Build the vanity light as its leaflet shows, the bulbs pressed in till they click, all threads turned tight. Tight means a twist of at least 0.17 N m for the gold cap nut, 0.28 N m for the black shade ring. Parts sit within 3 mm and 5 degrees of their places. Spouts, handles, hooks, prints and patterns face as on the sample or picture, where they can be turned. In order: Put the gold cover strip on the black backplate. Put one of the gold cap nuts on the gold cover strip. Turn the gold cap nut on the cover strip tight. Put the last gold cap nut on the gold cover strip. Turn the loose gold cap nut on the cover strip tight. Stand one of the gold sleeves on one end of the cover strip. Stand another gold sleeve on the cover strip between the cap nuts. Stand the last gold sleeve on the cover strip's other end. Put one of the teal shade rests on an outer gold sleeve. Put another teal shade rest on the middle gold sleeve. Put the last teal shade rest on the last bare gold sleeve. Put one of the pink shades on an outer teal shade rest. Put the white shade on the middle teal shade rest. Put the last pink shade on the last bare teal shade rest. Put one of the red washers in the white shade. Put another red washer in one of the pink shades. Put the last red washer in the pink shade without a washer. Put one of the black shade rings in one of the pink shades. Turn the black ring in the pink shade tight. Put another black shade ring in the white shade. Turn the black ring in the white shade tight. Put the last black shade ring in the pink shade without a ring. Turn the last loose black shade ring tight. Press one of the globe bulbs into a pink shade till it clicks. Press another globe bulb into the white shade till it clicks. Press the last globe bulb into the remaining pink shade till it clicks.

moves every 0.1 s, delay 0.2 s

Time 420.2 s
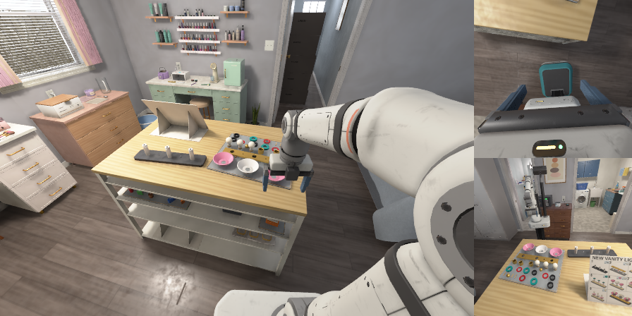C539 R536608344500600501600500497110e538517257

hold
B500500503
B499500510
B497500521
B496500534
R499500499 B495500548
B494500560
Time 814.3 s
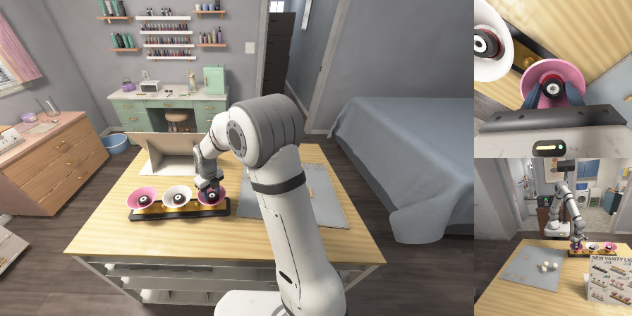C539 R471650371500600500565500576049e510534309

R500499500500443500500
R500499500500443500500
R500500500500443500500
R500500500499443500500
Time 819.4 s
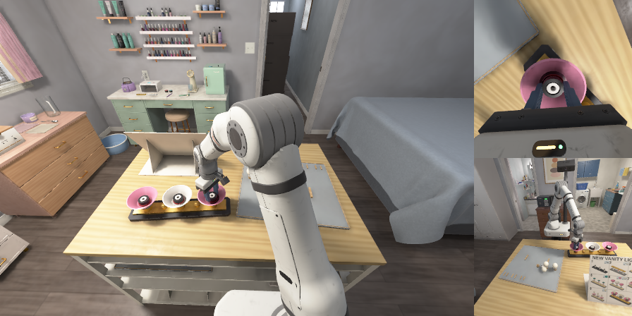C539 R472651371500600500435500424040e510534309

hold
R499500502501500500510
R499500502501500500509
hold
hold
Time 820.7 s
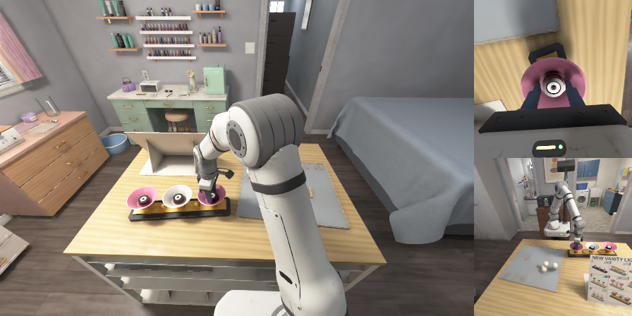C539 R471651371500600501502501400049e509534309

R500500500500443500500
R500500499499443500500
R500500500499443500500
R500499500500443500500
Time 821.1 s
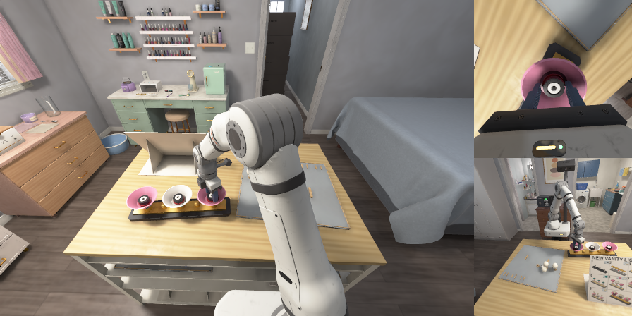C539 R471651371500600501569500427049e509534309

R500499500500443500500
R500500500500442500500
R500500500499442500500
R501500500499443500500
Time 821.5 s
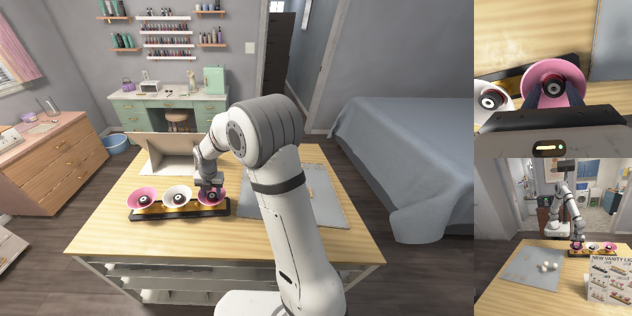C539 R471651371500600500600500502049e509534309

R500500500500443500500
R500500500500443500500
R500500499500443500500
R500500500499443500500
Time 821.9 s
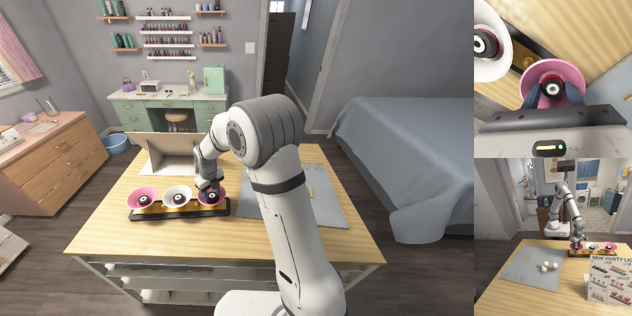C539 R472651371500600500565500576049e509534309

R500499500499443500500
R500499500500443500500
R500500500500443500500
R500500500500443500500
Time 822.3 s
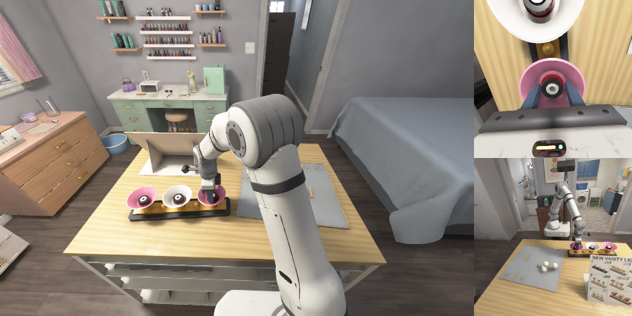C539 R471651371500600500487500599049e509534309

R500500500500443500500
R500500500500442500500
R500500500499442500500
R500500500499443500500
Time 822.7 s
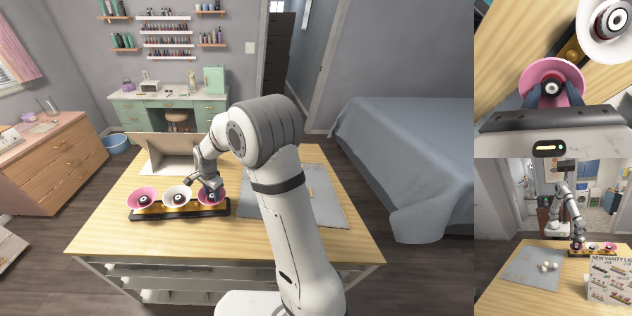C539 R472651371500600500418500557049e509534309

R500499500500447501500
R500499500500466501500
R501500500500487500500
hold
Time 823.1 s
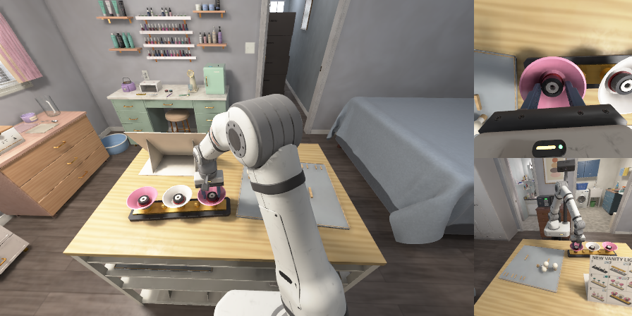C539 R471651371500600500404500472049e509534309

R500500499500500500487
hold
hold
hold
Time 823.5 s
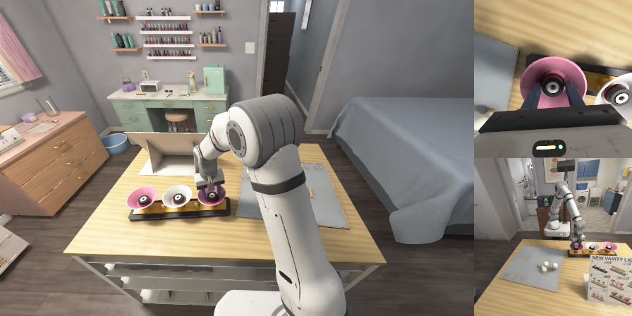C539 R472651371500600500405500467049e509534309

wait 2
R499500500500501500494
hold
R499500500500500500500
hold
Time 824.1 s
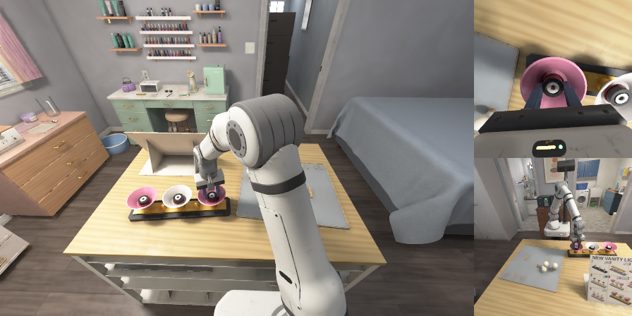C539 R472651371500600500405500468041e509534309

hold
R499500500500523500500
R499500500500545500500
R499500500500555500500
R499500500501556500500
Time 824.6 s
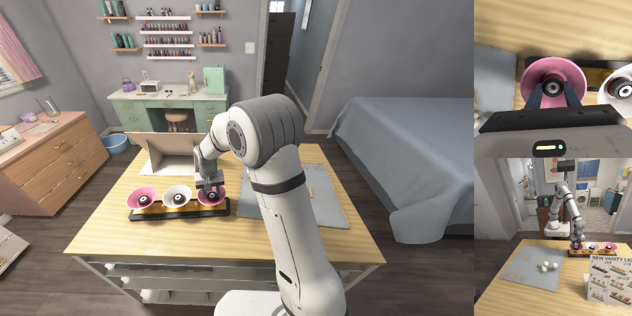C539 R472651371500600500401500489041e509534309

R499500500501557500500
R498500500500557500500
R498500500500556500500
R498500500500556500500
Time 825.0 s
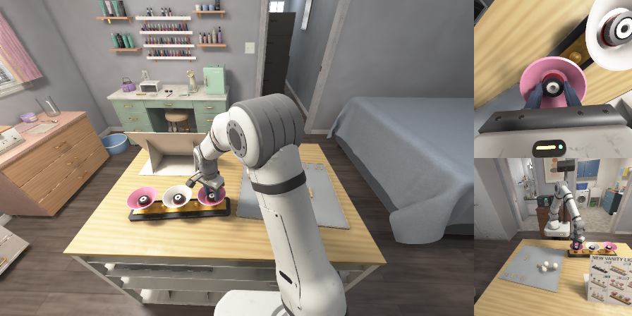C539 R472651371500600500424500564041e509534309

R498500501500557500500
R498500501500557500500
R497500501500557500500
R497500501501556500500
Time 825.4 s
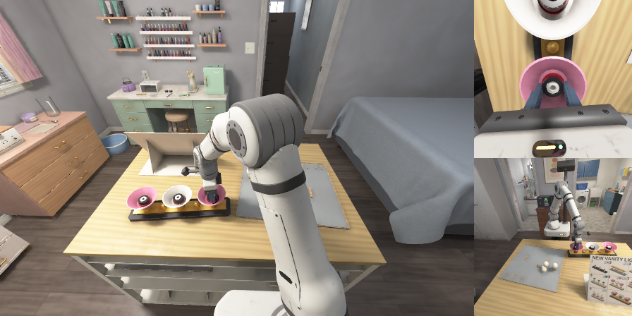C539 R472651371500600500495500600041e509534309

R498500502501556500500
R498500502501557501500
R499500501501557501500
R499500501501556500500
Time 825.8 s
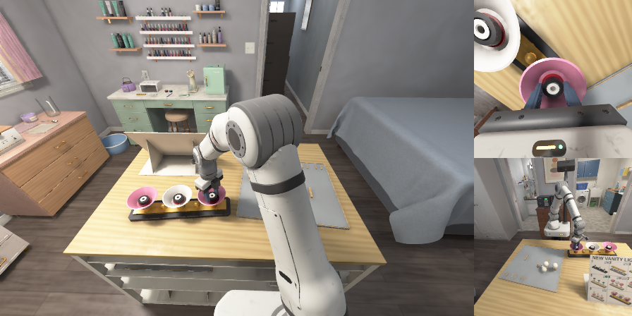C539 R472651371500600500576500565040e509534309

R499500501501556500500
R499500501501557500500
R499500501501557500500
R499500501501556500500
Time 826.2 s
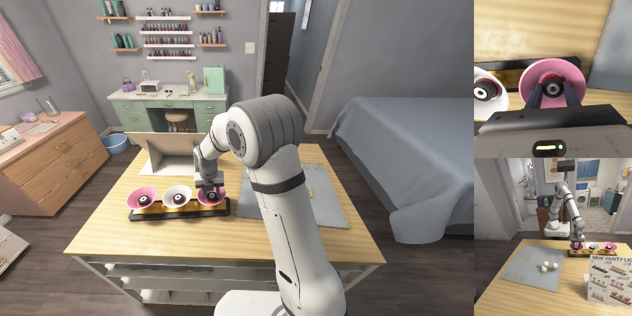C539 R472651371500600500599500489040e509534310

R499500501501556499500
R499500501501557499500
R499500501501557500500
R498500501500556500500
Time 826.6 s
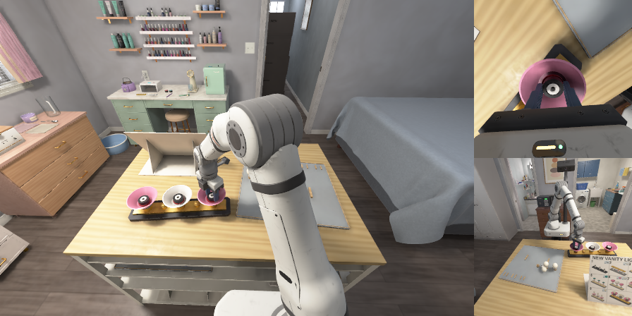C539 R472651371500600500568500427040e509534310

R498500501500556500500
R498500501501554500500
R500500501501538500500
R501500501500519500490
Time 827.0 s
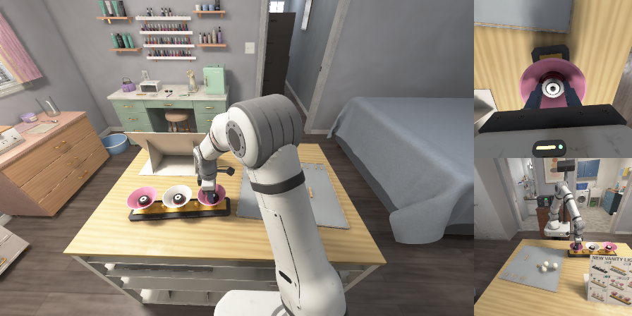C539 R471651371500600500495500400042e509534310

R500500501500511500500
R500500501500511500500
hold
R501500501500503500500
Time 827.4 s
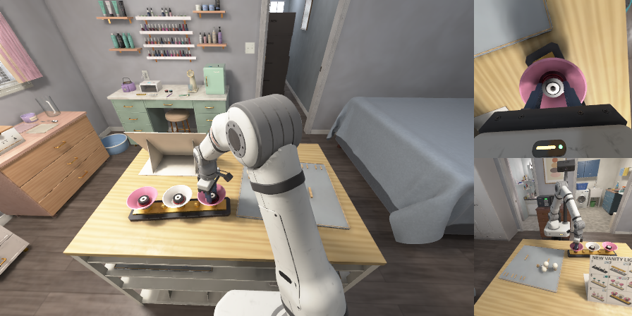C539 R471651371500600500466500406040e509534310

hold
R500500501500501500490
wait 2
R500500501500516500505
R500500501501528500500
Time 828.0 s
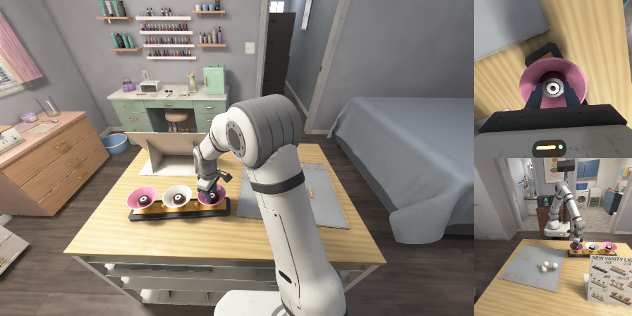C539 R471651371500600500463500407040e509534310

R500500501501525500500
R501500500500515500490
R501500500500511500490
R500500500500511500500
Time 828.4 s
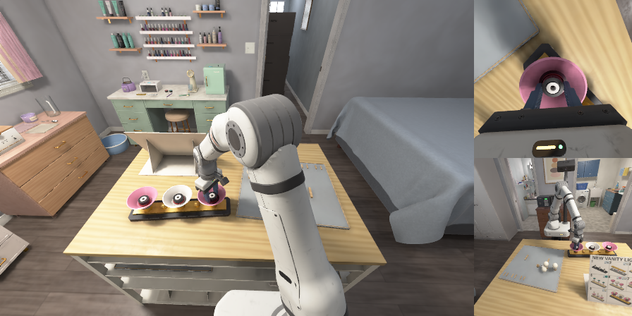C539 R471651371500600500439500421041e509534310

R500500500500508500500
hold
hold
hold
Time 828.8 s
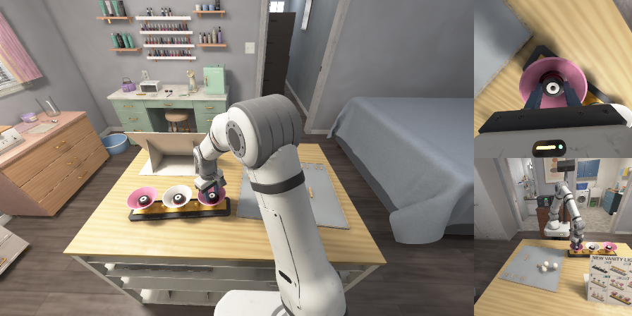C539 R471651371500600500431500428041e509534310

hold
R500500500500501500510
R500500500500501500508
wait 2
R500499500500488500500
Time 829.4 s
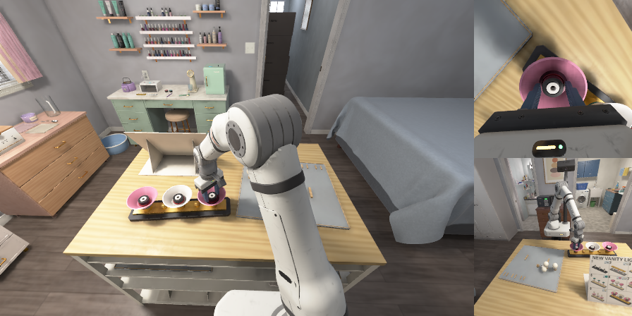C539 R471651371500600500430500428049e509534310

R500499500500465500500
R500500500500449500500
R500500500500444500500
R500500500500455500500
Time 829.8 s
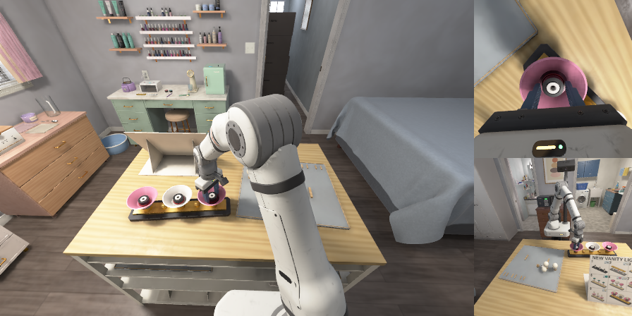C539 R471651371500600500448500415049e509534310

R500500500500477500500
hold
hold
R500500500500501500487
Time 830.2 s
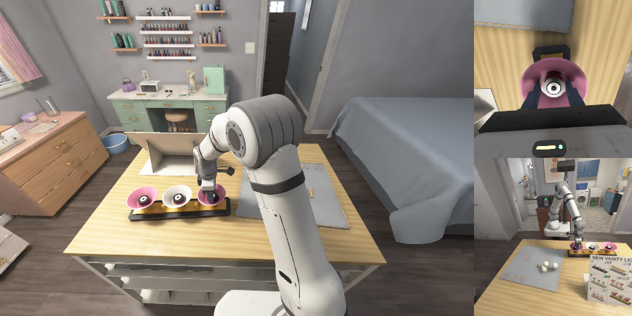C539 R471651371500600500506500400049e509534309

hold
hold
hold
R500499501500500500500
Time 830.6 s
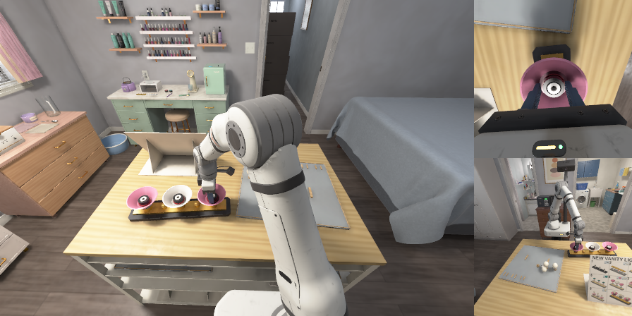C539 R471651371500600500506500400041e509534310

hold
R500499501500500500495
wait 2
R500499501500514500500
R500500501500527500500
R500500501500525500500
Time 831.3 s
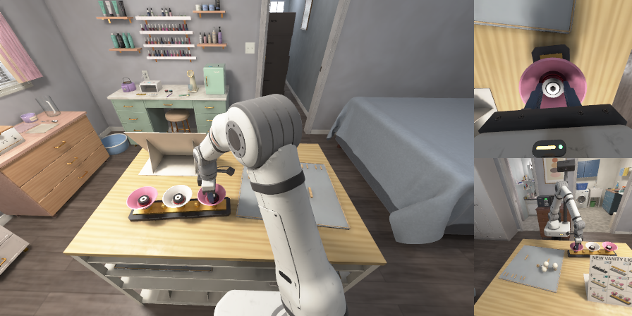C539 R472651371500600500506500400040e509534309

R500500501501514500490
R500500501501510500500
R500500501500511500500
R500500501500509500500
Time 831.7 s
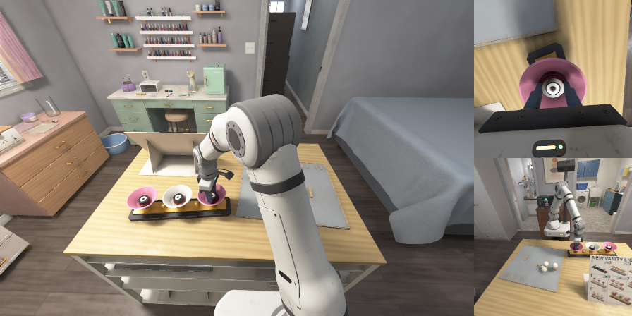C539 R472651371500600500477500403041e509534310

hold
hold
hold
hold
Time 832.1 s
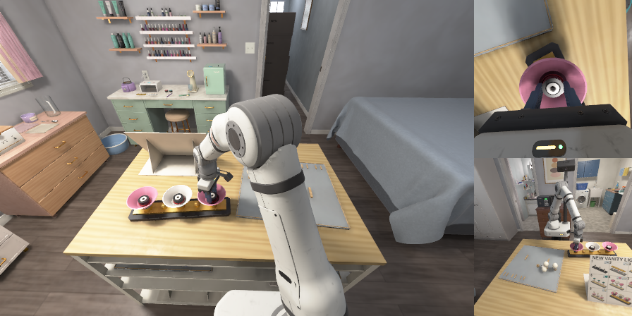C539 R472651371500600500469500405041e509534310

R500500501500505500500
R500500501501510500500
R500500501501512500500
R500499501500510500500
R500499501500506500500
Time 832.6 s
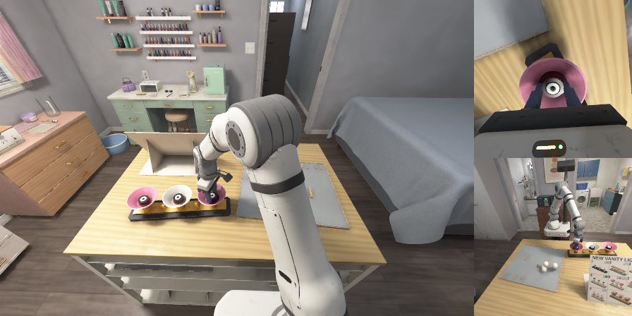C539 R471651371500600500460500408040e509534310

hold
hold
R500500500500502500510
R500500500500502500509
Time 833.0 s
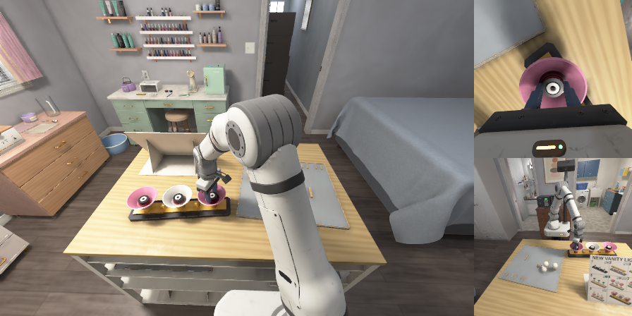C539 R471651371500600500456500410040e509534310

hold
hold
R500498500
R500489500
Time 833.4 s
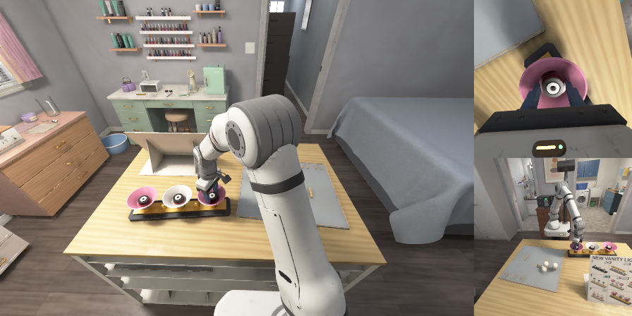C539 R471652371500600500454500411050e509535310

R501479500
R502476501501498500500
R504480505500495500500
R512486513500488500500
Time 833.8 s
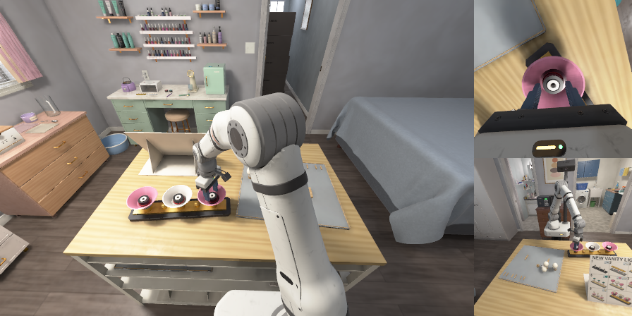C539 R472647371500600500454500411049e510533308

R521491522500480500508
R526495526500469500500
R527498528499460500500
R529499531499455500500
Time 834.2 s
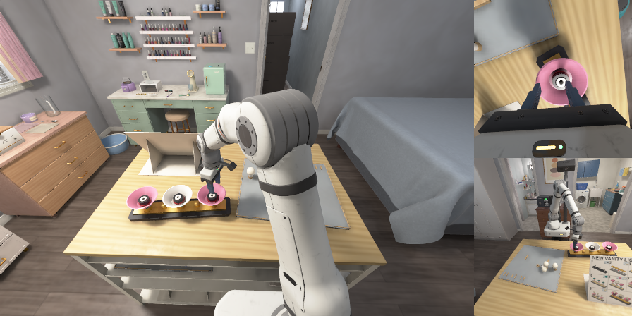C539 R478640378500600501475500403054e515532309

R532499534500454500500
R534500535500454500500
R535500536500454500500
R534501536500454500500
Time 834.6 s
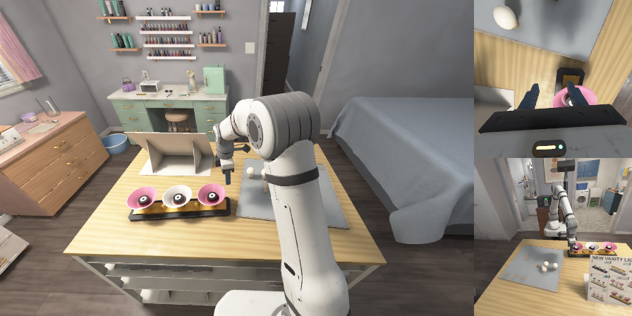C539 R491640391500600500539500408057e519536317

R533502534500454500500
R531504532500456500500
R529507529500458500500
R526510527501463500500
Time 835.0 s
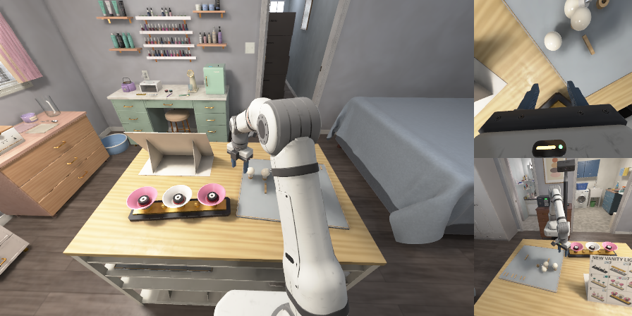C539 R505640406500600500588500452057e525542326

R522512523501470500500
R515510516500480500500
R508506508500488500500
R503502503
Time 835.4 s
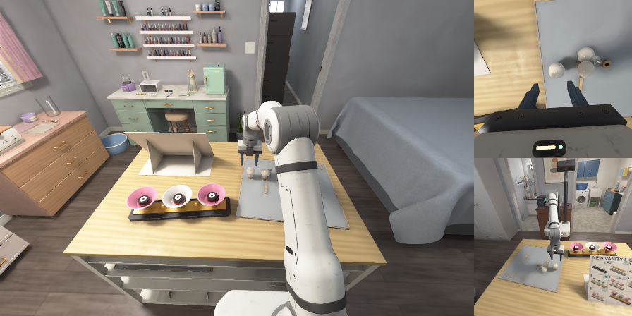C539 R514644416500600500600500496057e528548332

hold
hold
hold
R500511499
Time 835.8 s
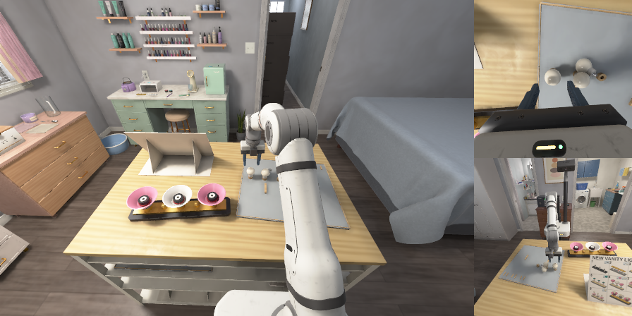C539 R517646418500600500600500506057e529550334

R499523499
R499530500
R500528500
R501521499
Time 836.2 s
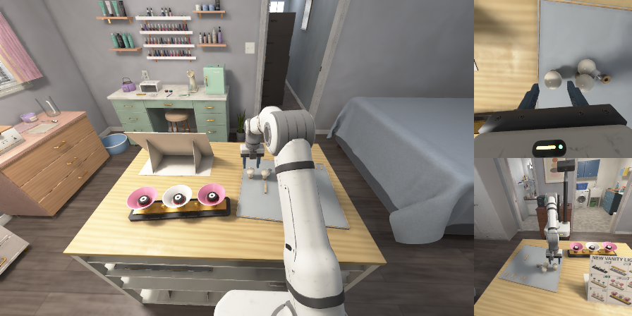C539 R516652418500600500600500506057e529551336

R500512500
R500504500
hold
hold
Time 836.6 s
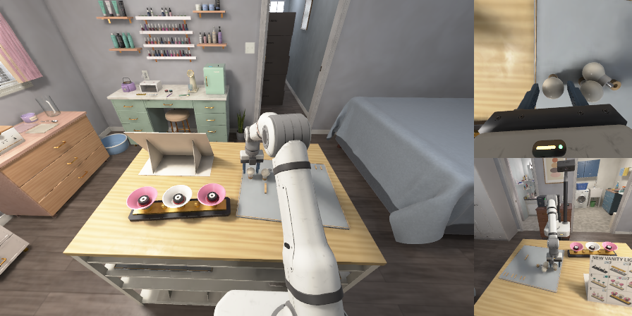C539 R516660418500600500600500506057e528555339

R500500500500499500477
hold
hold
hold
hold
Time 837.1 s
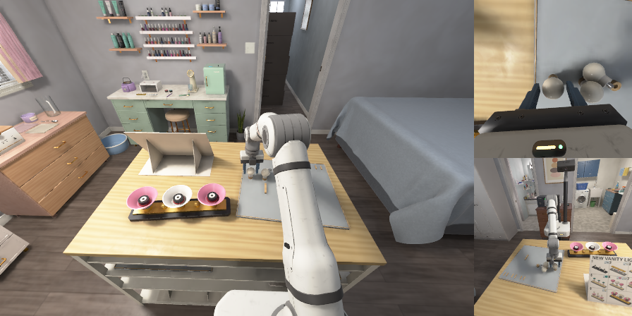C539 R516660418500600500600500507049e528555339

hold
hold
R500499500500500500492
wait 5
R500489499
R499477499
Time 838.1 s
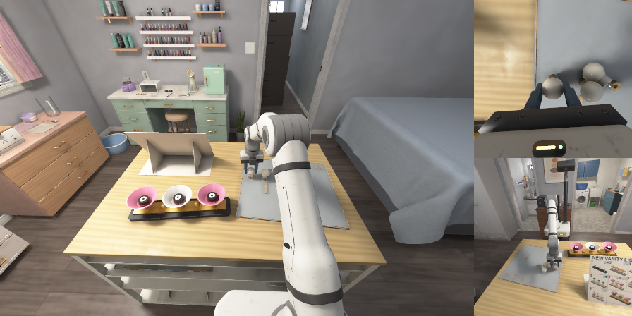C539 R516660418500600500600500507040e528555339

R493471497
R485471494
R475469490
R466465487
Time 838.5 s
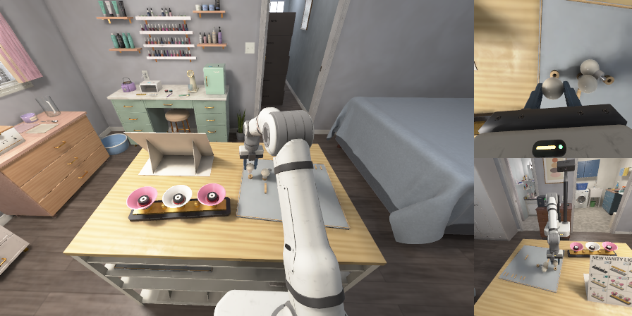C539 R513649417500600500600500507040e527550335

R459467484
R456472483
R453480481
R451487481500500500500
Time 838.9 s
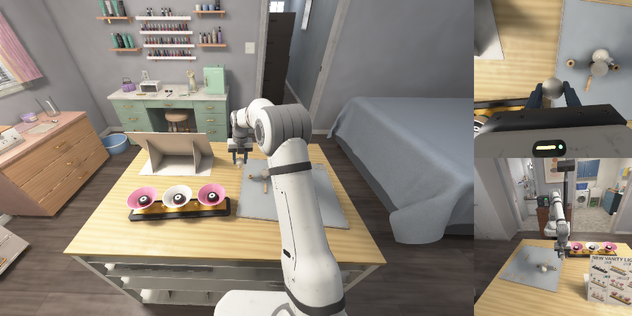C539 R497636411500600500600500507040e521544327

R449494480
R449497480
R449499480
R449500480
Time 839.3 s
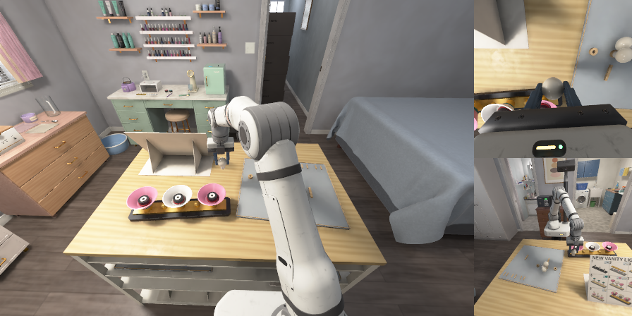C539 R476632402500600500600500507040e512542322

R448501480
R448500479
R449500479
R449500480
